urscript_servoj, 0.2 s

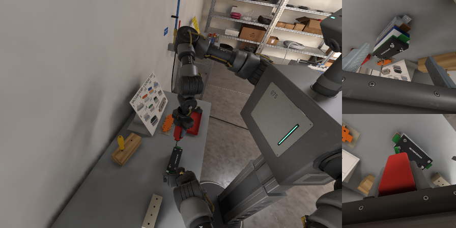R joints 103 21 -115 124 -67 -1 158, 418 -152 252, 0 0 -100, -54 84 0, 42. L joints 69 30 -101 110 -38 -17 72, 437 29 146, 7 -58 -81, 99 12 0, 110. Torso joints 925. Base. Camera 558 360 862, -11 -72 -68, -99 5 11
servoj([1.7959, 0.3601, -1.9994, 2.1622, -1.1672, -0.0143, 2.7506]) # right
rq_move(158) # right
servoj([1.2121, 0.5195, -1.7590, 1.9248, -0.6687, -0.2991, 1.2618]) # left
rq_move(0) # left
set_torso([0.925])
set_base([0.000, 0.000, 0.0000])

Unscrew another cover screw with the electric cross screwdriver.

servoj([1.7695, 0.3571, -2.0093, 2.1471, -1.1621, -0.0394, 2.7381]) # right
rq_move(181) # right
servoj([1.2114, 0.5183, -1.7592, 1.9217, -0.6682, -0.2977, 1.2605]) # left
set_base([0.000, 0.000, -0.0003])
